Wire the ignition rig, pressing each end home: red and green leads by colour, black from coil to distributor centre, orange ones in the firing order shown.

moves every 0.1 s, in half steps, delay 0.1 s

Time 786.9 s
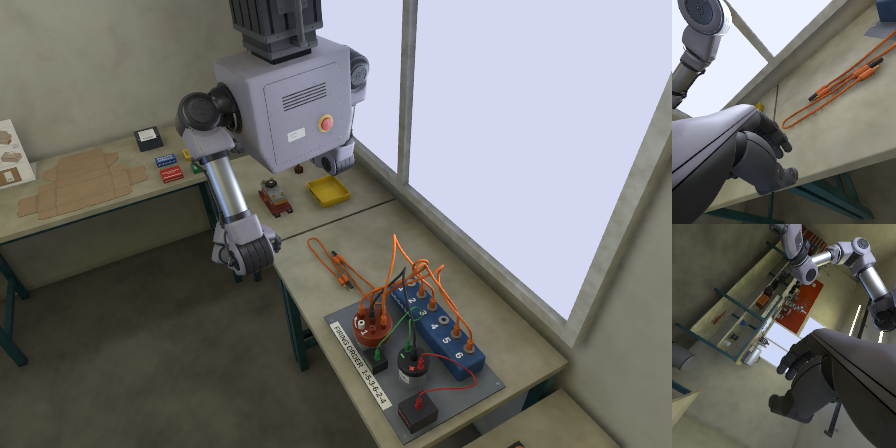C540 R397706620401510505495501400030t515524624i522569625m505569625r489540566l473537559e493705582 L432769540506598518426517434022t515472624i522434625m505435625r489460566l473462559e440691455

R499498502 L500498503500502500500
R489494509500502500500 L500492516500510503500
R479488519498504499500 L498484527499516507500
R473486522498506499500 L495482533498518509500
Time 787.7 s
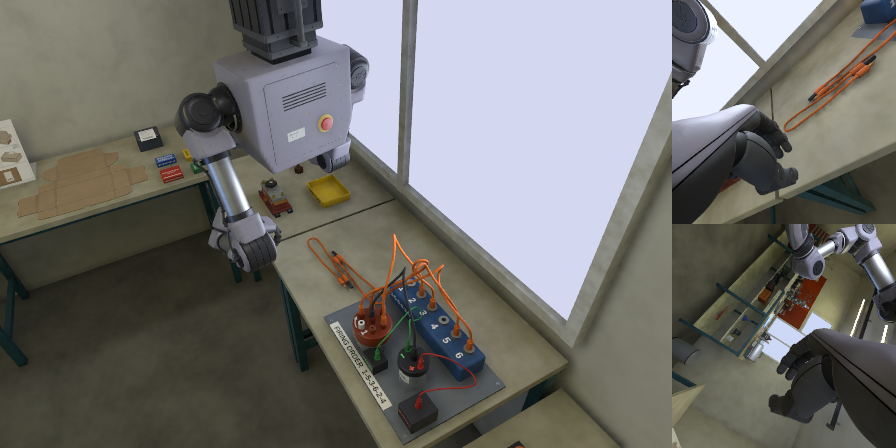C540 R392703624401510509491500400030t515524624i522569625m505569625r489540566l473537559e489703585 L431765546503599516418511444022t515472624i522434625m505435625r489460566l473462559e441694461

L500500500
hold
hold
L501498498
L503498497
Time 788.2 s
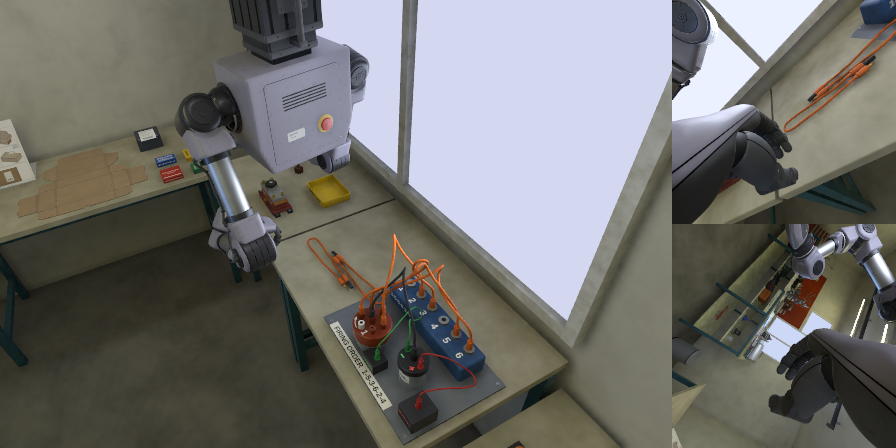C540 R392703624401510509491500400030t515524624i522569625m505569625r489540566l473537559e489703584 L431765546503599516418511444022t515472624i522434625m505435625r489460566l473462559e441694461

hold
hold
hold
B498498500
B490493500
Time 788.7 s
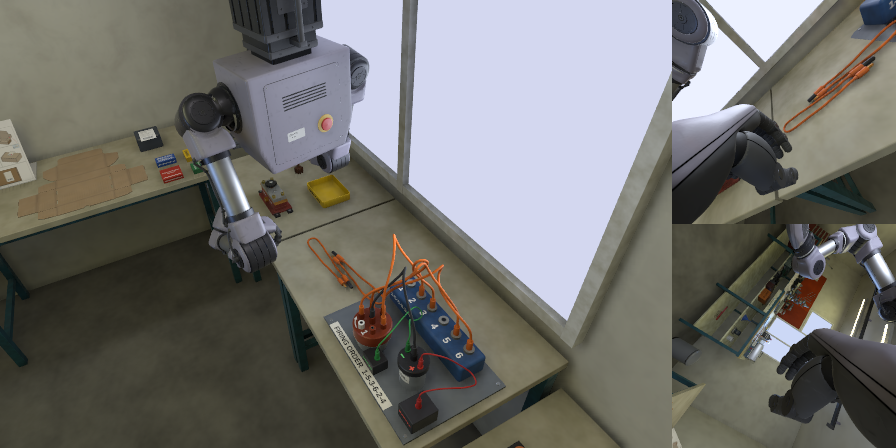C540 R392703624401510509491500400030t515524624i522569625m505569625r489540566l473537559e490703584 L431765545503599516418511444022t515472624i522434625m505435625r489460566l473462559e441694461

B478485500
B466476500
B456469500
R503500500 B451465500
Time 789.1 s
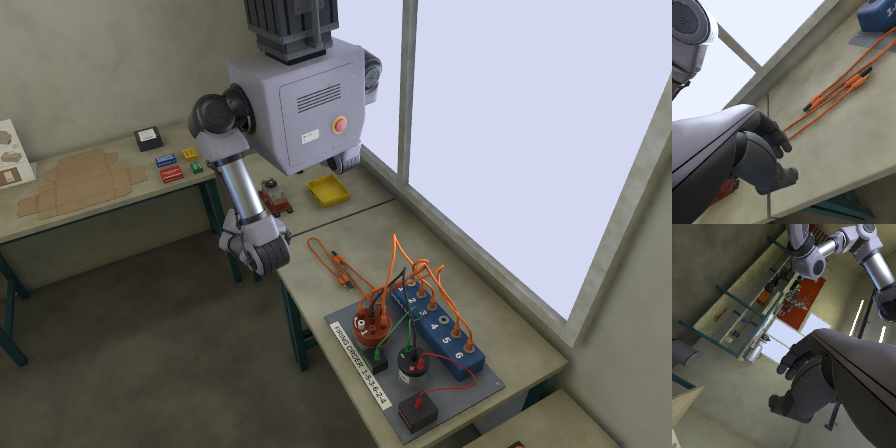C540 R403703620401510509491500400030t515524624i522569625m505569625r489540566l473537559e498703581 L443765542503599516418512444022t515472624i522434625m505435625r489460566l473462559e450694458

B448464500
B449464500
B455468500
B461472500
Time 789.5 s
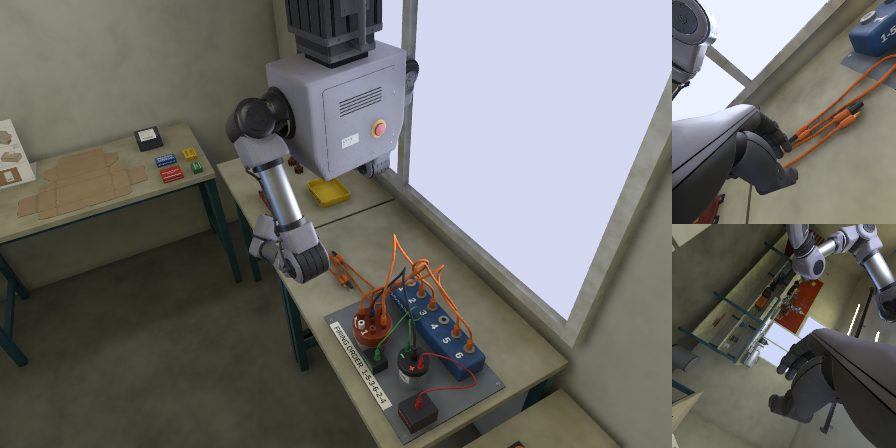C540 R428703612401510509491500400030t515524624i522569625m505569625r489540566l473537559e522703574 L467765533503599516418512444022t515472624i522434625m505435625r489460566l473462559e474694450

B472480500
B484489500
hold
hold
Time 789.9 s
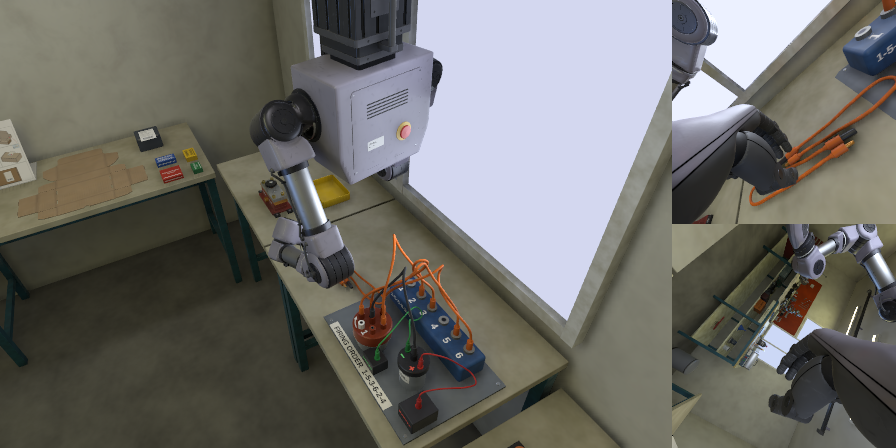C540 R440703608401510509491500400030t515524624i522569625m505569625r489540566l473537559e537703569 L479765530503599516418512444022t515472624i522434625m505435625r489460566l473462559e489693445

L497500500
hold
hold
hold
L508512499493502499500
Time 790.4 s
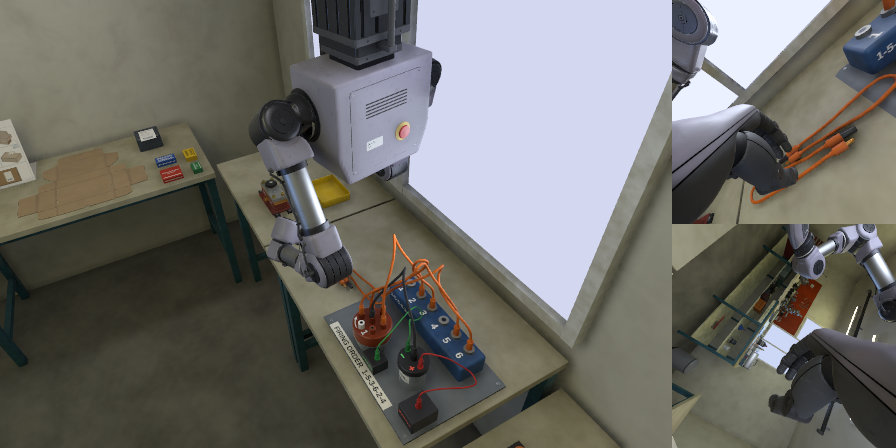C540 R439703608401510509491500400030t515524624i522569625m505569625r489540566l473537559e536703569 L478765530503599516418511444022t515472624i522434625m505435625r489460566l473462559e488694446

L520524498486502498500
L530534499480504496500
L531534500477504496500
L525534498476504498500
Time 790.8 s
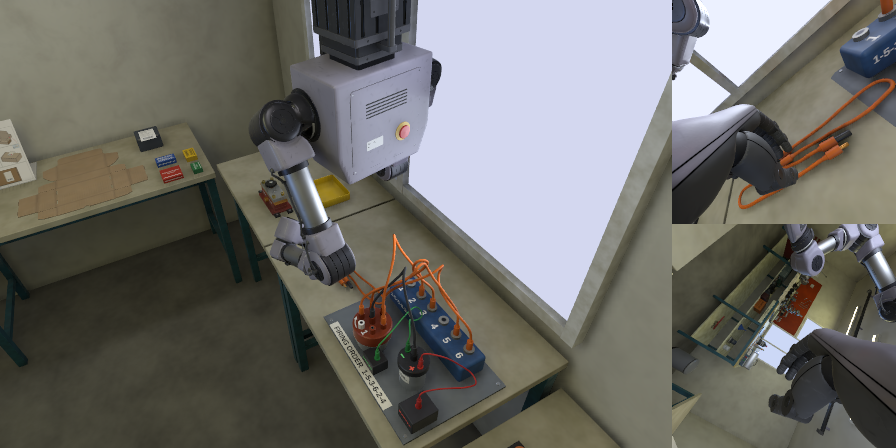C540 R439703608401510509491500400030t515524624i522569625m505569625r489540566l473537559e537703569 L482769529504600508417508444022t515472624i522434625m505435625r489460566l473462559e490695449

L520530496479504500500
L512524492484504500500
L507516492487502500500
L503508497
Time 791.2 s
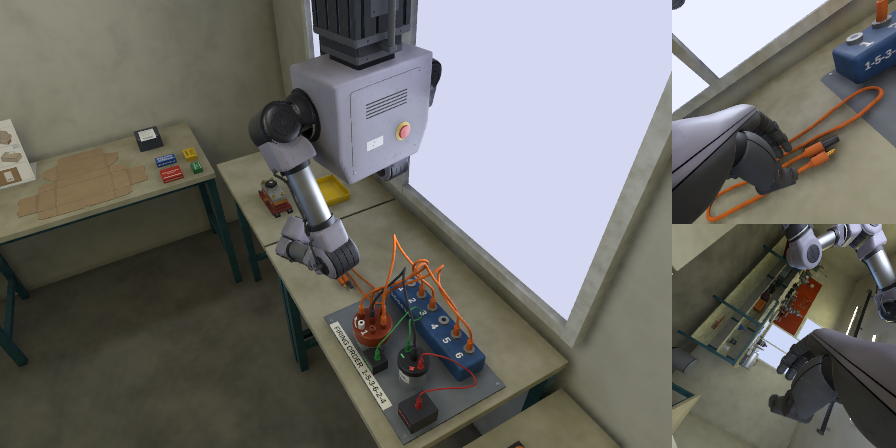C540 R439703608401510509491500400030t515524624i522569625m505569625r489540566l473537559e537703569 L486776528505600493416501446022t515472624i522434625m505435625r489460566l473462559e492697456

hold
hold
hold
hold
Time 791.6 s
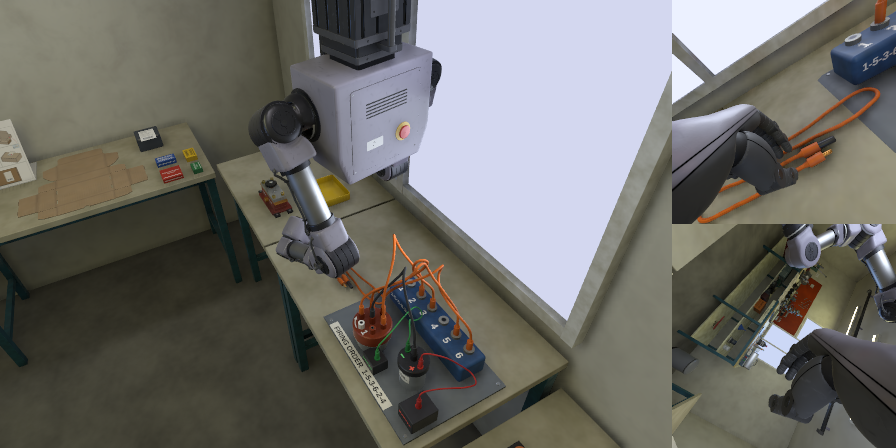C540 R439703608401510509491500400030t515524624i522569625m505569625r489540566l473537559e537703569 L487777527505599490416499446022t515472624i522434625m505435625r489460566l473462559e492697457

L505506485502502501500
L509512474
L510520467503502503500
L508524472
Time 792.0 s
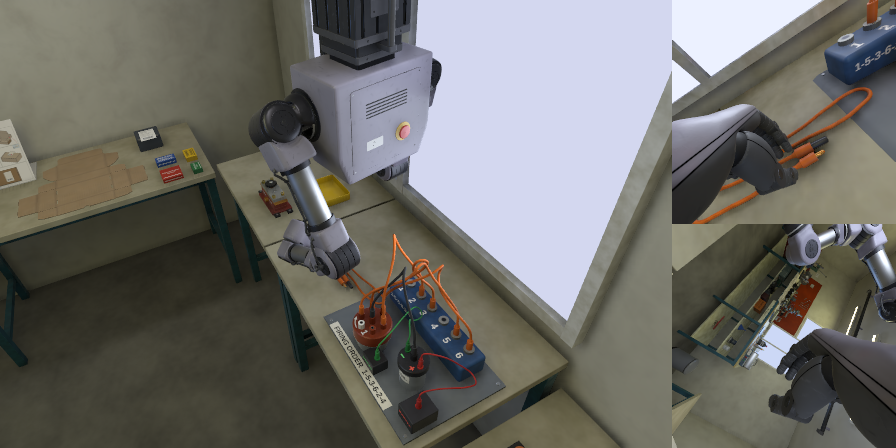C540 R439703608401510509491500400030t515524624i522569625m505569625r489540566l473537559e537703569 L488778524505599491415499447022t515472624i522434625m505435625r489460566l473462559e493696455

L504526483
L502526494
L499520502
L500516500
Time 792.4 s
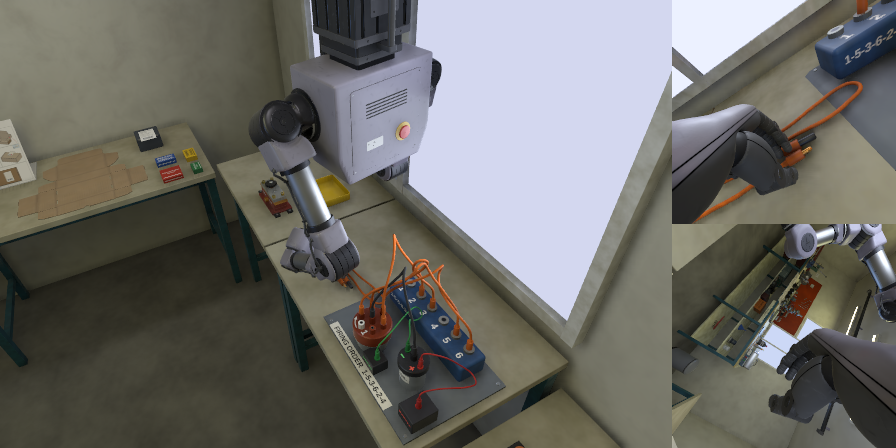C540 R439703608401510509491500400030t515524624i522569625m505569625r489540566l473537559e537703569 L489784521504600492415499447022t515472624i522434625m505435625r489460566l473462559e492696453

L497510497
L494506495
L490506494m500499501
L488506492
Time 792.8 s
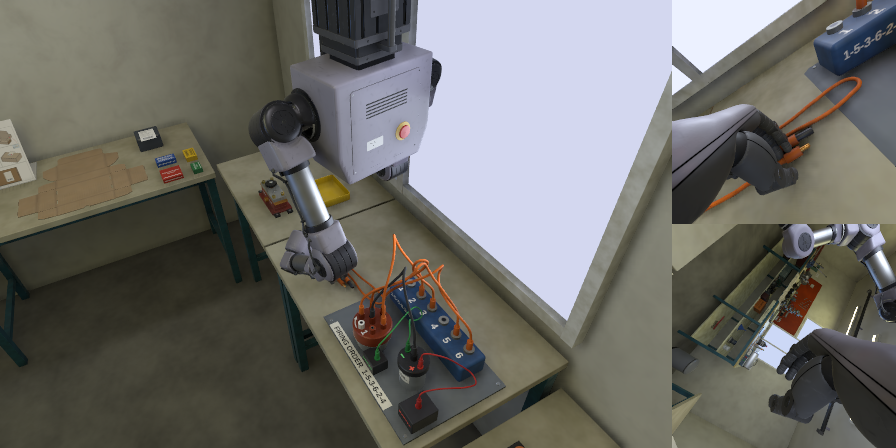C540 R439703608401510509491500400030t515524624i522569625m505569625r489540566l473537559e537703569 L488785521504600492415499447022t515472624i522435625m505435625r489460566l473462559e491696453

L488508492
L487512491
L488518490
L489524491t500498500i500500501
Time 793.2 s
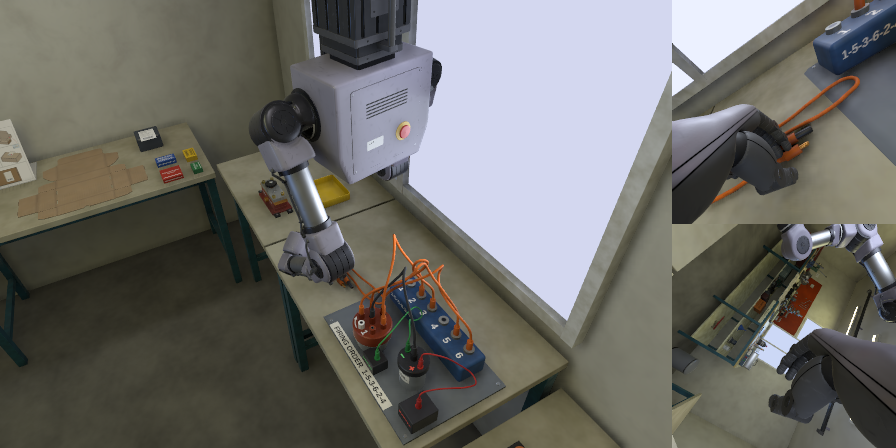C540 R439703608401510509491500400030t515524624i522569625m505569625r489540566l473537559e537703569 L486785520505600493415501447024t515472624i522432625m505433626r489460566l473462559e489697453

L491524492499502504500t500495500i500499500
Lm500501500
Lt500495500i500502500m500501500
Lt500496500
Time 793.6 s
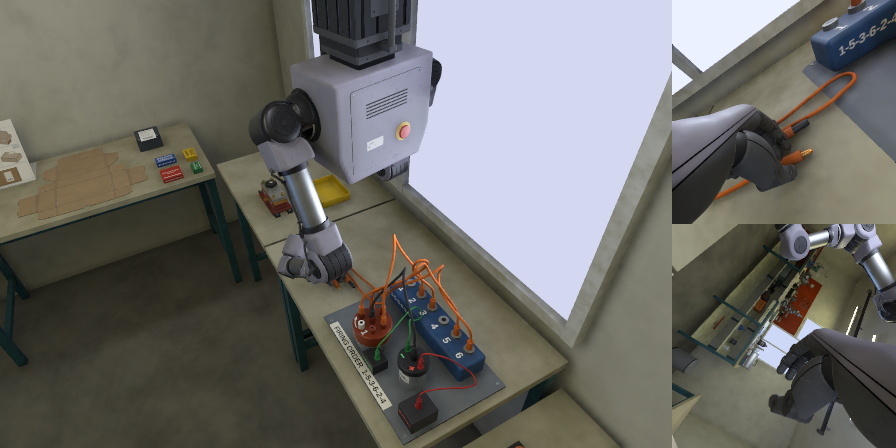C540 R439703608401510509491500400030t515524624i522569625m505569625r489540566l473537559e537703569 L486787519505600493415501448021t515467624i522431625m505432625r489460566l473462559e488697453

Lt500496500i500499500m500499501
Lt500495500
Lt500495500
Lt500494499m500500501
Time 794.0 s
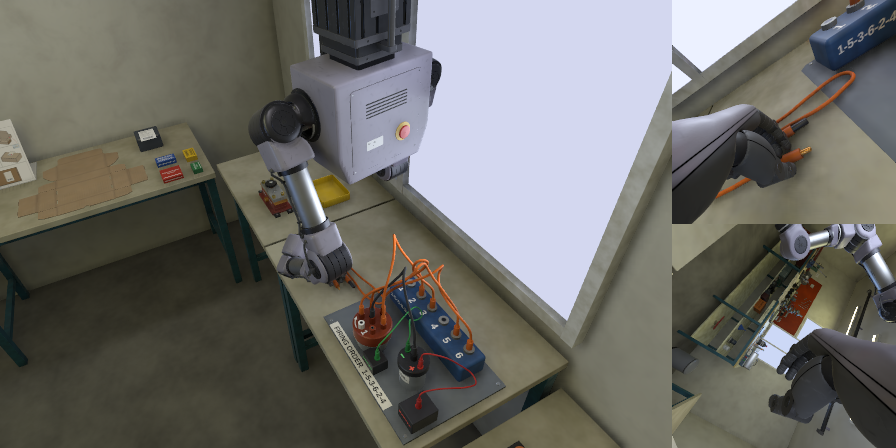C540 R439703608401510509491500400030t515524624i522569625m505569625r489540566l473537559e537703569 L485787519504600493415500448019t515464625i523430625m505430625r489460566l473462559e488697453

Lt500493499
L501512498t500493498i500502500m500502500
Lt501482493i499509498m500508498r500500498l500500498
Lt503473487i499514496m500514496r500500497
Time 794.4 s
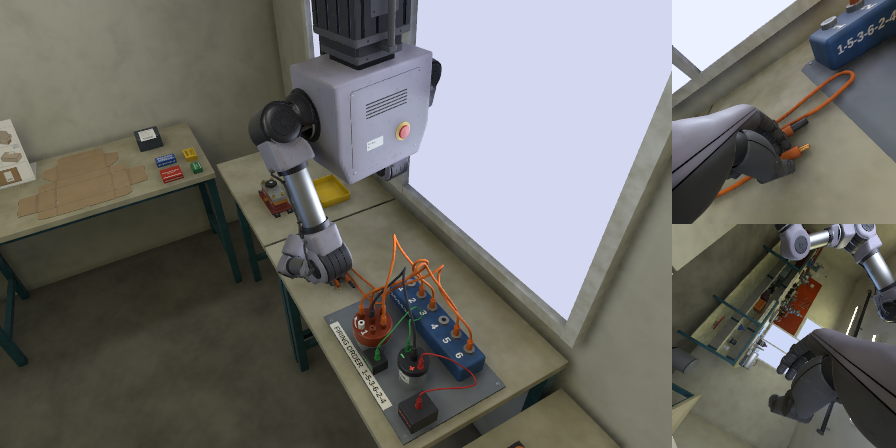C540 R439703608401510509491500400030t515524624i522569625m505569625r489540566l473537559e537703569 L485787519504600493415500448014t515459624i522431625m505430624r489460566l473462559e488697453

Lt504474487i499516496m500514496r500500497l500500497
Lt504475487i499515496r500500497
Lr500500497l500500498
Lr500500497l500500498
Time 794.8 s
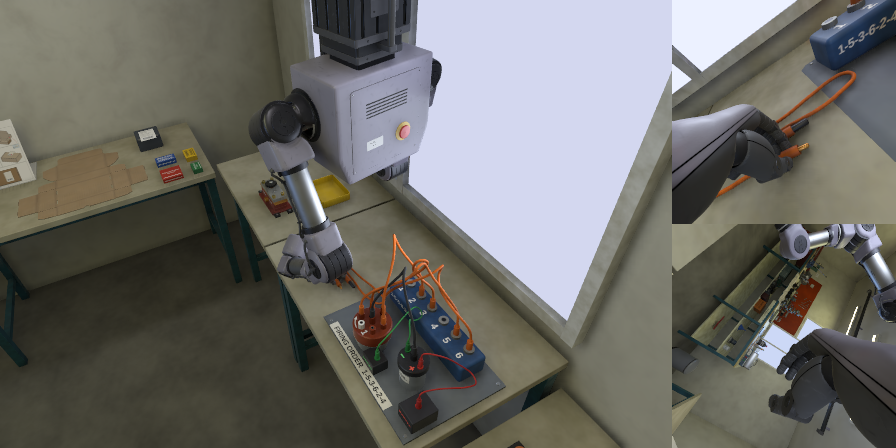C540 R439703608401510509491500400030t515524624i522569625m505569625r489540566l473537559e537703569 L486787519504600493415500448008t515455623i522433625m505433624r489460562l473462556e488697453

Lr500500497l500500498
hold
Lr500499498l500499498
hold
L497508497
L498496499499500502500r500499499l500499498
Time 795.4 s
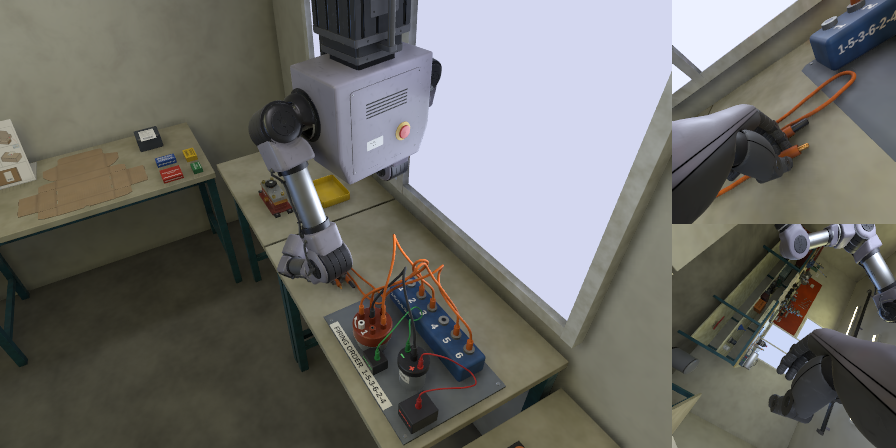C540 R439703608401510509491500400030t515524624i522569625m505569625r489540566l473537559e537703569 L486787519505600493415500448008t515455623i522432625m505433624r488459558l473461553e488697453

L500484500500500500500
L502468501
R501504498 L503458503502500501500t504478489i499513496m500510496r500499499l500499499
R511522491497500500500 L503450500509504505500t503483492i499510497m500508497
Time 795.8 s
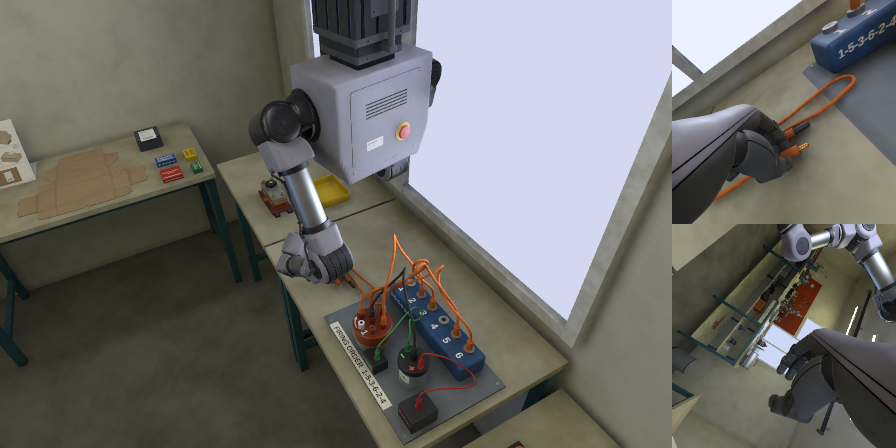C540 R439703608401510509491500400030t515524624i522569625m505569625r489540566l473537559e537703569 L486784519505600493415500448008t515455623i522432625m505433624r488458557l472460551e489696452

R523544480493500499500 L504442495516508509500r500499499
R537564469490500502500 L502430494522510514500
R547576461489502504500 L500422497525510517500
R556584453488502505500 L490418505527510521500t503480491i499512497m500509497
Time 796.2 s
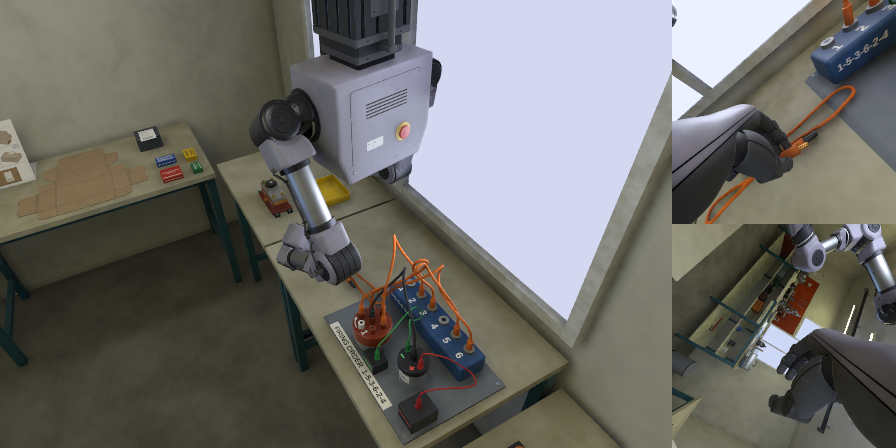C540 R442709606401511509491497400030t515524624i522569625m505569625r489540566l473537559e540705565 L486774519500600500413500451008t515456623i522432625m505433624r488457556l472460550e494691445

R559584450488504505500 L481422516527510521500t503477488i499513496m500511496
R560580449488506505500 L470424529526510522500t504475487i499515496m500512496
R563578448489506504500 L464428535526510522500
R564574447489508504500 L464430542527508521500
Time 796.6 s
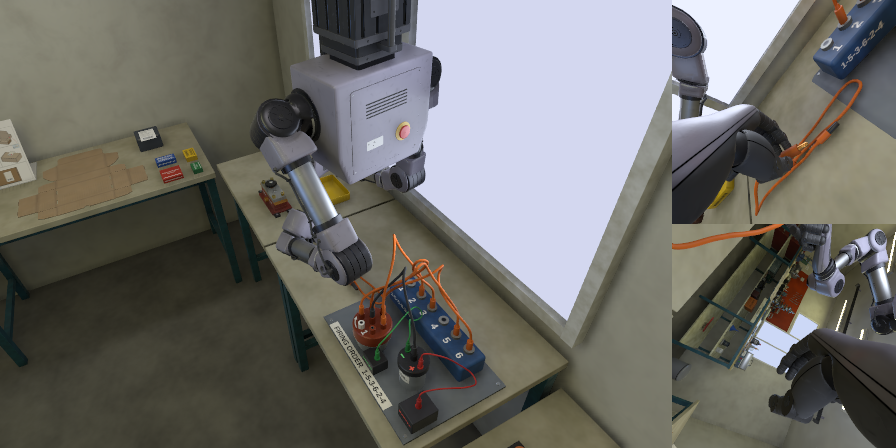C540 R455727595401507511488487402030t515524624i522569625m505569625r489540566l473537559e550707555 L482756523485596522410496458008t515455623i522432625m505433624r488457556l472460550e499684439

R565570445489508504500 L465432547528510519500t504475487m500512495
R564566444489508501500 L468434549528514516500
R560558446490508499500 L471438549528520513500
R553550451491508498500 L475442547528524511500
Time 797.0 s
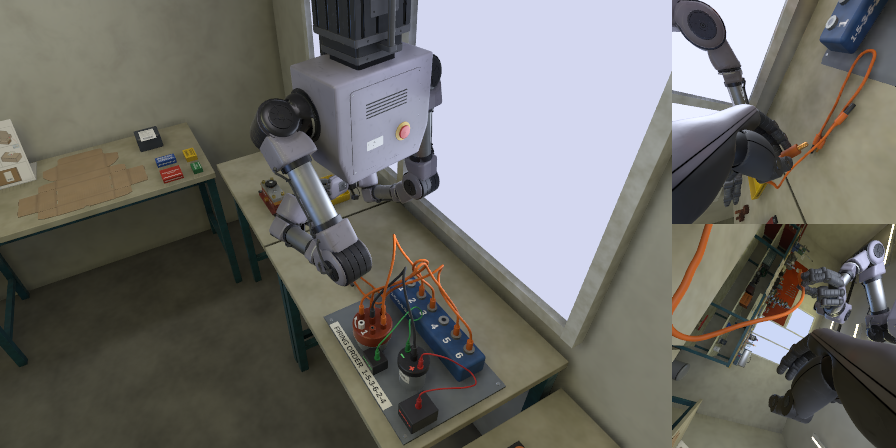C540 R468742584401506515484479404030t515524624i522569625m505569625r489540566l473537559e559706545 L474742532475588541407491463008t515455623i522432625m505433625r488457556l472460550e499684438

R548542454493508499500 L482450543525526511500
R545538457491506498500i500501500 L486454538523528510500
R545536457493506496500 L487454534523530507500
R546536458493506496500i500501500 L489450528521532503500
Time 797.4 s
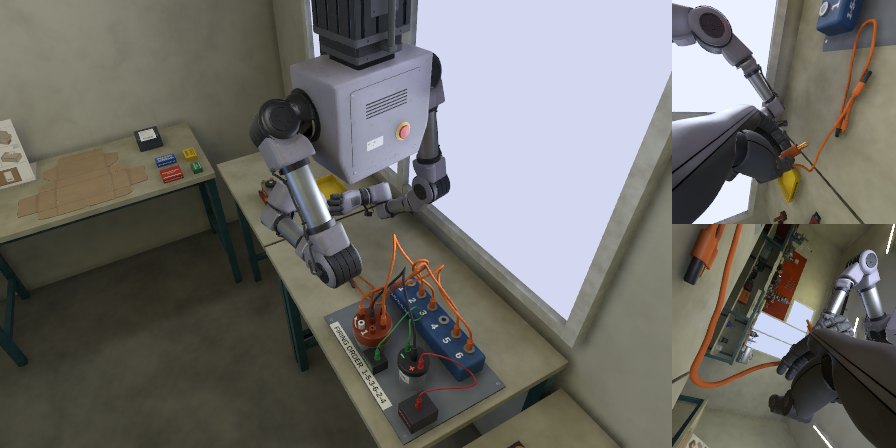C540 R479751575402508520478474406030t515524624i522569625m505569625r489540566l473537559e565705537 L470730542478577560403489479008t515455623i522433625m505433625r488457556l472460550e493690442

R546534458494506498500 L495450522520532501500
R546528468495506496500 L501450517517532499500
R543524474498506496500 L505450510517534496500
R534516485 L507452504514532493500
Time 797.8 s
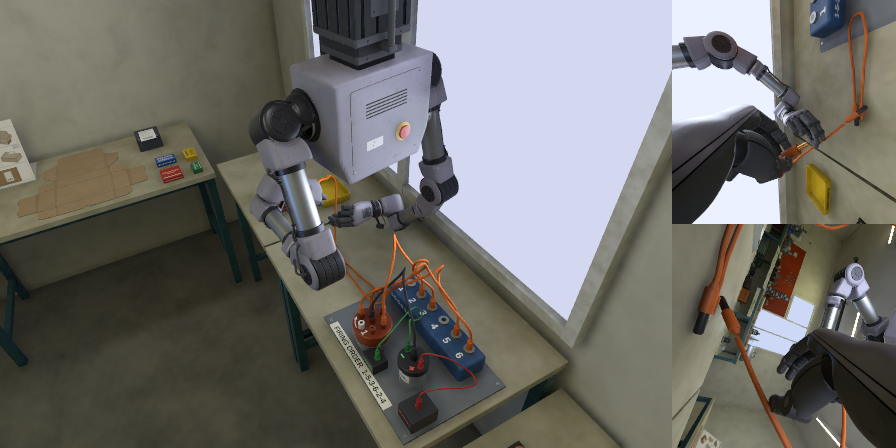C540 R488758567404512524473470408031t515524624i523570625m505569625r489540566l473537559e570703532 L470720547492567574401489500008t514455623i522432625m505433625r488457556l472460550e482695446

R525510490500504500500 L508454499514530493500
R514504496502504501500 L510458498512528492500
R507502498502504501500 L511464493509526492500
R504500501502504501500 L511470493508522491500
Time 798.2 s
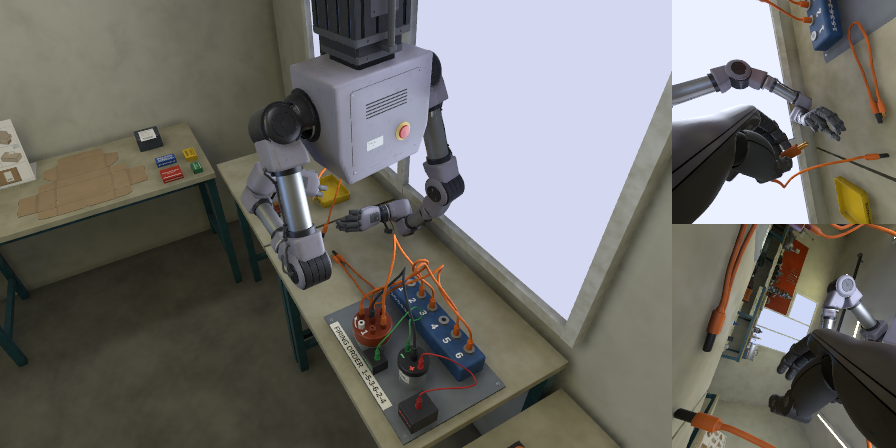C540 R494760565405512527470470409031t515524624i523570625m505569625r489540566l473537559e573702530 L472710547512560579402492520008t514455623i522432625m505433625r488457556l472460550e475699450

L511474493508518491500
R501498498502502501500 L511478493505516491500
R500498500 L510480495504514493500
R499498502502502501500 L510484495504512493500
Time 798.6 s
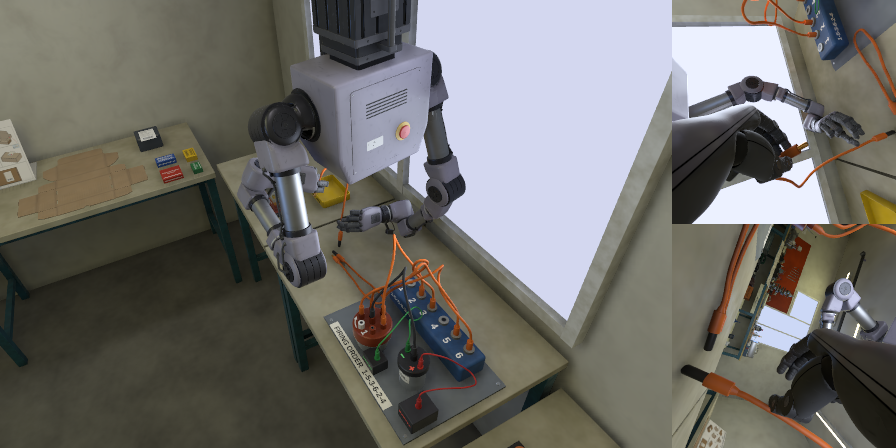C540 R495760565405511529469471410031t515524624i523570625m505569625r489540566l473537559e574701529 L475704546526555579406497533008t515455623i522432625m505433625r488457556l472460550e472701453

L507490495502508494500
L503494497501504496500
hold
hold
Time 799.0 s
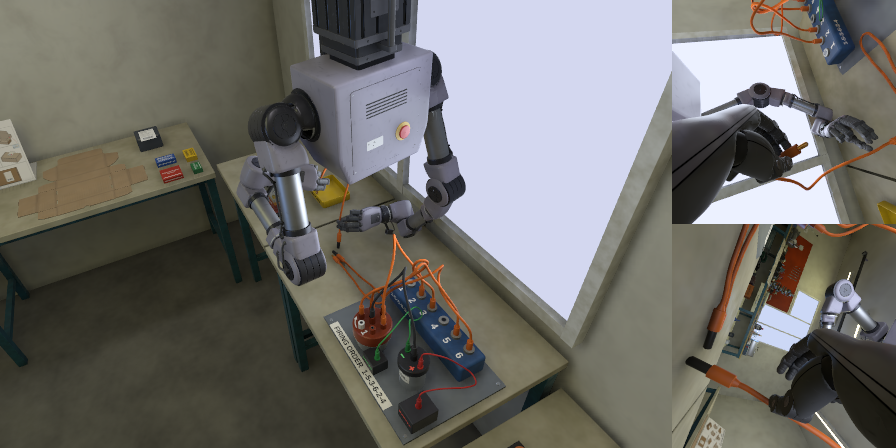C540 R494760565405510530468471410031t515524624i523570625m505569625r489540566l473537559e574701529 L477701545533552578408500539008t515455623i522432625m505433625r488457556l472460550e472702456

hold
L502500501
hold
hold
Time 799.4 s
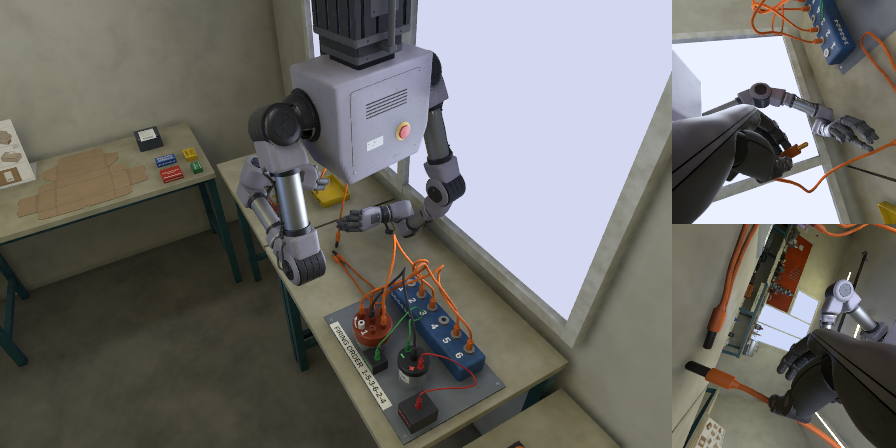C540 R494760565405510530468471410031t515524624i523570625m505569625r489540566l473537559e574701529 L477701545533552578408500539008t515455623i522432625m505433625r488457556l472460550e472702456

hold
hold
hold
hold
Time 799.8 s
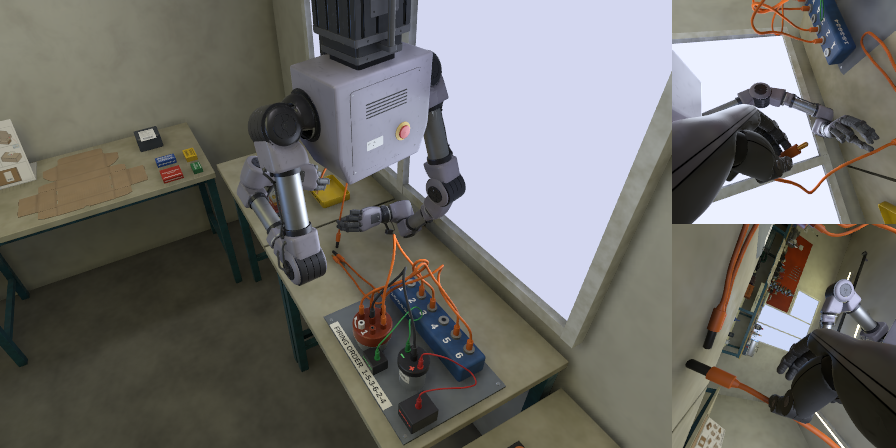C540 R494760565405510530468471410031t515524624i523570625m505569625r489540566l473537559e574701529 L477701545533552578408500539008t515455623i522432625m505433625r488457556l472460550e472702456

hold
hold
hold
hold
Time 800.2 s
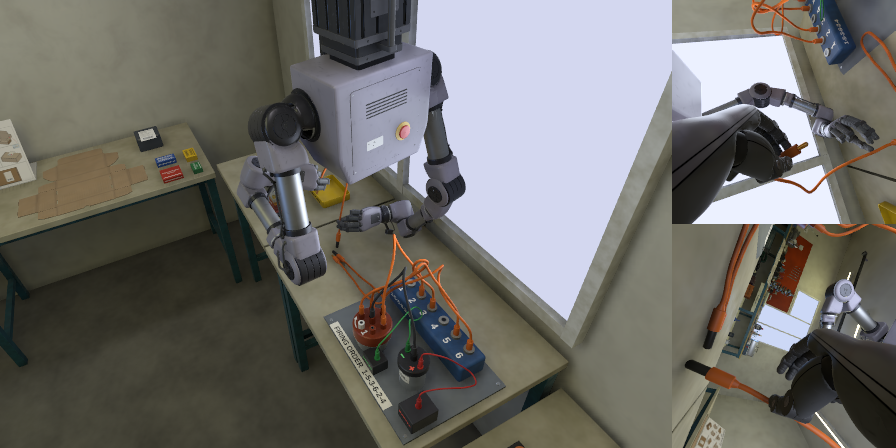C540 R494760565405510530468471410031t515524624i523570625m505569625r489540566l473537559e574701529 L477701545533552578408500539008t515455623i522432625m505433625r488457556l472460550e472702456

hold
hold
hold
hold
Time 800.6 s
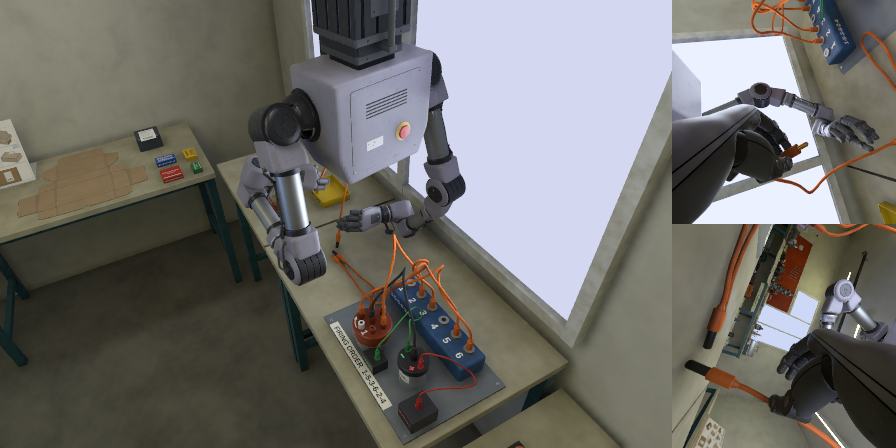C540 R494760565405510530468471410031t515524624i523570625m505569625r489540566l473537559e574701529 L477701545533552578408500539008t515455623i522432625m505433625r488457556l472460550e472702456

hold
hold
hold
hold
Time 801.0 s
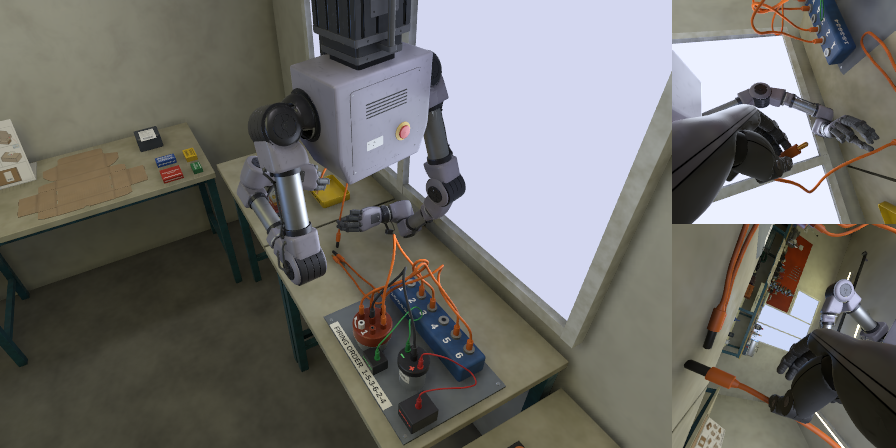C540 R494760565405510530468471410031t515524624i523570625m505569625r489540566l473537559e574701529 L477701545533552578408500539008t515455623i522432625m505433625r488457556l472460550e472702456

hold
hold
hold
hold
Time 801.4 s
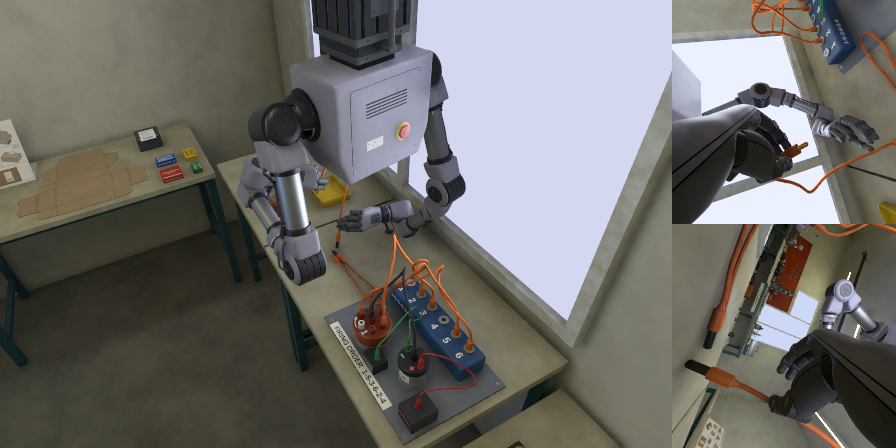C540 R494760565405510530468471410031t515524624i523570625m505569625r489540566l473537559e574701529 L477701545533552578408500539008t515455623i522432625m505433625r488457556l472460550e472702456

hold
hold
hold
hold
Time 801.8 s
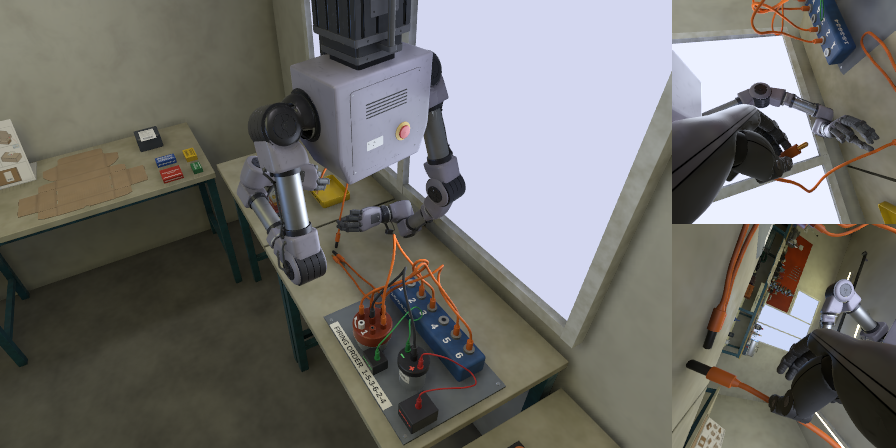C540 R494760565405510530468471410031t515524624i523570625m505569625r489540566l473537559e574701529 L477701545533552578408500539008t515455623i522432625m505433625r488457556l472460550e472702456

hold
hold
hold
hold
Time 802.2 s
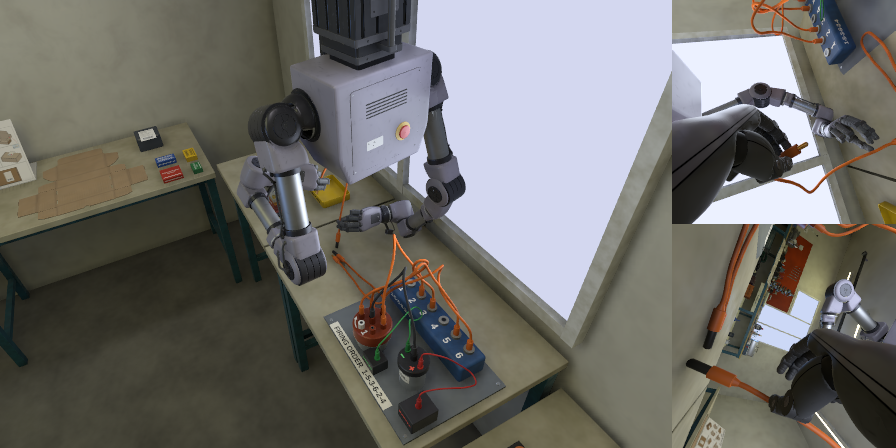C540 R494760565405510530468471410031t515524624i523570625m505569625r489540566l473537559e574701529 L477701545533552578408500539008t515455623i522432625m505433625r488457556l472460550e472702456

hold
hold
hold
hold
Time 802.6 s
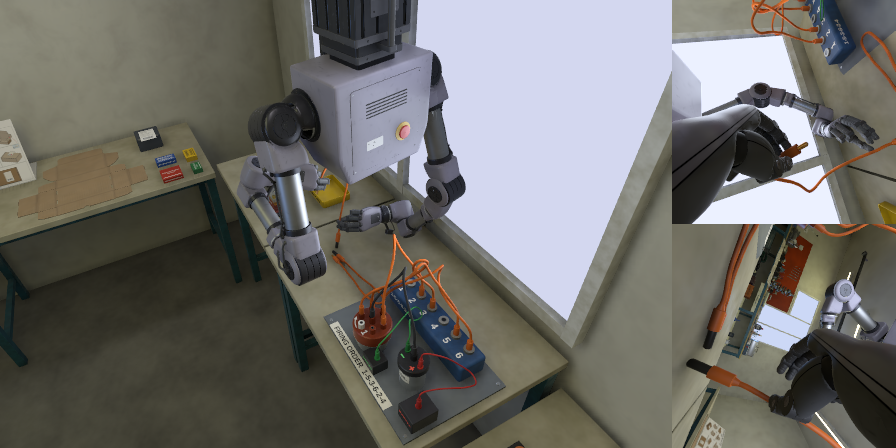C540 R494760565405510530468471410031t515524624i523570625m505569625r489540566l473537559e574701529 L477701545533552578408500539008t515455623i522432625m505433625r488457556l472460550e472702456

hold
hold
hold
hold
